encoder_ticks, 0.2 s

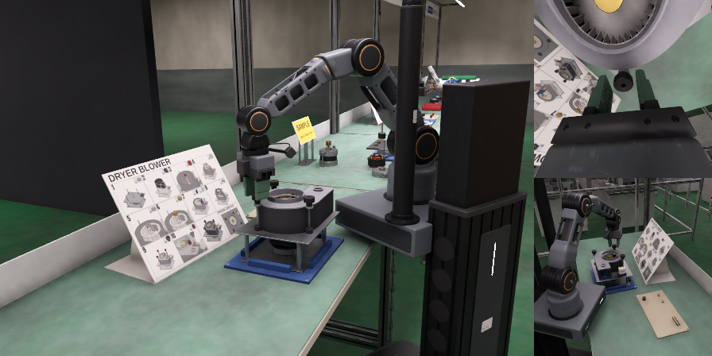R joints -81 31 89 0 60 168, 134 495 197, 0 0 -100, -100 -7 0, 38. Torso joints 529. Base. Camera -865 1072 550, 82 -50 -26, -53 -85 -3
1121,2398,3066,2049,2729,3955,38,529,0,0,2048

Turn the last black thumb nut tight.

1121,2399,3065,2049,2729,3810,38,529,0,0,2048
